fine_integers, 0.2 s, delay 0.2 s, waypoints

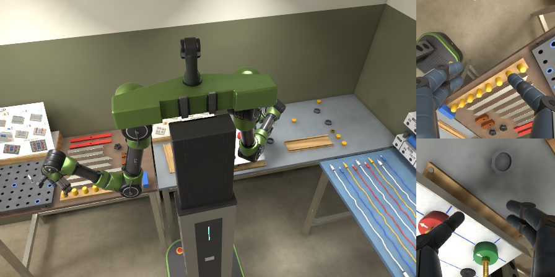R 447 -482 115, 0 1 -100, -71 -71 0, 60, tips 0 -39 146, 12 37 147, -12 38 146. L 151 634 262, 0 0 -100, 67 74 0, 64, tips 0 41 145, 12 -40 146, -12 -40 146. Base. Camera -907 151 1423, 72 -15 -68, -23 -97 -2
44689,-48222,11504,-28980,12040,99,6005,0,-3947,14577,1152,3748,14686,-1151,3788,14640,15110,63416,26159,-11307,-29284,29,6372,0,4096,14523,1151,-3987,14646,-1151,-3985,14637,0,0,0

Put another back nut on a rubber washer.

44185,-50222,9723,-29094,12038,45,5986,0,-3942,14582,1152,3829,14690,-1152,3822,14643,15167,63503,26102,-11307,-29282,37,6399,0,4121,14524,1152,-3968,14650,-1151,-3966,14641,-1,-32,-2
